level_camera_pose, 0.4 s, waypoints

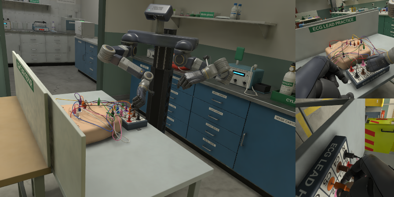R -47 518 1285, -68 67 -28, 46 10 -88, 2, tips 15 34 124, 16 57 125, 7 46 62, -10 43 55, -22 42 51. L 221 331 1207, -38 85 38, 89 21 41, 11, tips 15 -29 124, 15 -65 126, 7 -43 74, -10 -41 66, -22 -39 59. Base. Camera 590, 3 33 94, 100 -10 0
R488629571432567472546510412002t500500500i500500500m500500500r500500500l500500500 L555583552462585538589521541011t500500500i500500500m500500500r500500500l500500500 B500500500

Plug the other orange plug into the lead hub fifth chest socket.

R488633572435568465546499411000t503522491i504478491 Li499500500l501500500
